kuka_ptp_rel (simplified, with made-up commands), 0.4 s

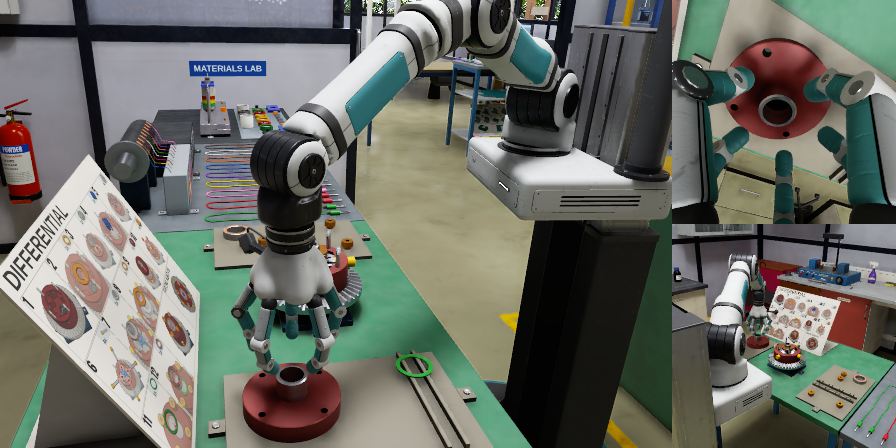R joints -43 57 62 0 61 -120, 565 468 91, -1 -1 -100, -96 30 1, 74, tips 0 -51 147, 38 -12 147, 24 33 147, -25 35 147, -40 -13 147. Torso joints 693. Base. Camera 565 1079 513, -8 -92 -37, -100 8 2

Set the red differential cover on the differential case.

PTP_REL {A1 -0.36, A2 2.88, A3 -2.38, A4 0.01, A5 -0.52, A6 0.35}
GRIP(58.6)
SET_thumb({thumb_x 0.0, thumb_y 4.4, thumb_z 0.1})
SET_index({index_x 1.6, index_y -0.3, index_z 0.0})
SET_middle({middle_x -0.1, middle_y 0.7, middle_z 0.0})
SET_ring({ring_x 2.1, ring_y -2.3, ring_z 0.1})
SET_little({little_x 2.4, little_y 1.7, little_z 0.1})
